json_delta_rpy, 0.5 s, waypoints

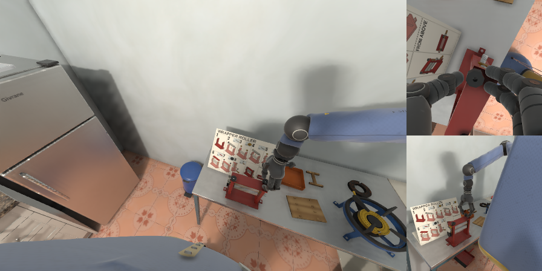R 575 -144 209, -1 0 -100, -93 -36 1, 35, tips 0 -29 177, 15 28 178, -15 28 178. Camera 133 26 877, 66 28 -70, 38 -92 0

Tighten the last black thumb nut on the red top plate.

{"arm": {"position": {"x": -1.1, "y": 2.0, "z": 0.6}, "rotation": {"roll": 0.4, "pitch": 0.1, "yaw": 55.2}, "thumb": {"thumb_x": 0.0, "thumb_y": 0.2, "thumb_z": -0.5}, "index": {"index_x": 0.0, "index_y": 0.7, "index_z": 0.8}, "middle": {"middle_x": 0.0, "middle_y": 0.3, "middle_z": -0.5}}}
